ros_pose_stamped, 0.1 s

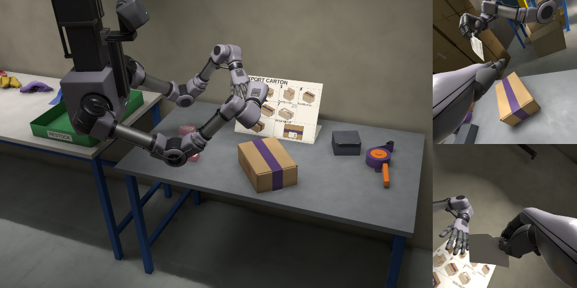R 646 29 1215, 15 83 -53, 9 52 85, 0, tips 15 42 123, 21 53 125, 5 52 125, -12 43 56, -28 40 51. L 549 255 1069, 6 -17 -98, -34 92 -18, 30, tips 56 -104 75, 30 -143 97, 5 -153 102, -20 -145 97, -44 -122 85. Base. Camera 719 -1645 2043, -13 84 -54, 99 11 -7
right_pose: {position: {x: 0.6457, y: 0.0287, z: 1.2146}, orientation: {x: 0.077, y: 0.871, z: 0.483, w: 0.045}}
right_gripper: {position: 0.0000}
right_thumb: {thumb_x: 0.0151, thumb_y: 0.0418, thumb_z: 0.1234}
right_index: {index_x: 0.0210, index_y: 0.0533, index_z: 0.1245}
right_middle: {middle_x: 0.0050, middle_y: 0.0519, middle_z: 0.1248}
right_ring: {ring_x: -0.0118, ring_y: 0.0427, ring_z: 0.0557}
right_little: {little_x: -0.0277, little_y: 0.0401, little_z: 0.0510}
left_pose: {position: {x: 0.5493, y: 0.2546, z: 1.0694}, orientation: {x: -0.173, y: 0.981, z: -0.089, w: 0.015}}
left_gripper: {position: 0.0296}
left_thumb: {thumb_x: 0.0560, thumb_y: -0.1036, thumb_z: 0.0747}
left_index: {index_x: 0.0303, index_y: -0.1432, index_z: 0.0966}
left_middle: {middle_x: 0.0050, middle_y: -0.1531, middle_z: 0.1021}
left_ring: {ring_x: -0.0201, ring_y: -0.1451, ring_z: 0.0972}
left_little: {little_x: -0.0443, little_y: -0.1220, little_z: 0.0854}
base: {forward: 0.0000, left: 0.0000, turn_left: 0.000}

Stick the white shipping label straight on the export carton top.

right_pose: {position: {x: 0.6466, y: 0.0288, z: 1.2076}, orientation: {x: 0.077, y: 0.871, z: 0.483, w: 0.045}}
right_thumb: {thumb_x: 0.0153, thumb_y: 0.0497, thumb_z: 0.1207}
right_index: {index_x: 0.0210, index_y: 0.0486, index_z: 0.1227}
right_middle: {middle_x: 0.0050, middle_y: 0.0481, middle_z: 0.1229}
right_ring: {ring_x: -0.0116, ring_y: 0.0422, ring_z: 0.0560}
right_little: {little_x: -0.0275, little_y: 0.0402, little_z: 0.0509}
left_pose: {position: {x: 0.5493, y: 0.2546, z: 1.0654}, orientation: {x: -0.173, y: 0.981, z: -0.089, w: 0.014}}
left_gripper: {position: 0.0295}
left_thumb: {thumb_x: 0.0558, thumb_y: -0.1037, thumb_z: 0.0746}
left_index: {index_x: 0.0304, index_y: -0.1430, index_z: 0.0965}
left_ring: {ring_x: -0.0203, ring_y: -0.1453, ring_z: 0.0969}
left_little: {little_x: -0.0439, little_y: -0.1222, little_z: 0.0852}
base: {forward: 0.0001, left: 0.0000, turn_left: 0.000}
